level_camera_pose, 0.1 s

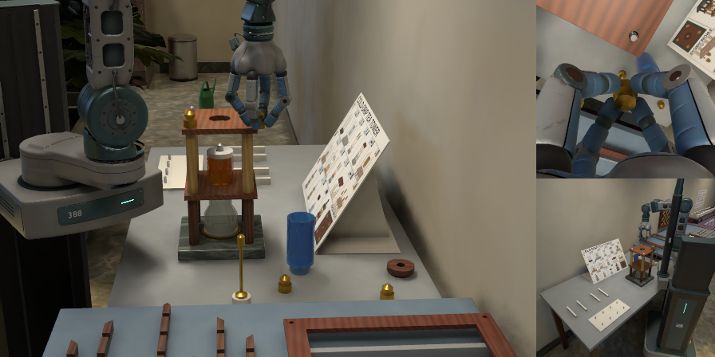R -17 411 1434, 0 100 0, 97 0 -25, 21, tips 0 -20 156, 20 0 157, 0 20 157, -20 0 157. Base. Camera 1459, 0 35 94, 100 0 0
R496603608500600500597500475021t500500500i500500500m500500500r500500500 B500500500

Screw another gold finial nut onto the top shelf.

R493597616500600500599500488006t500510495i482500491m500481491r518500492
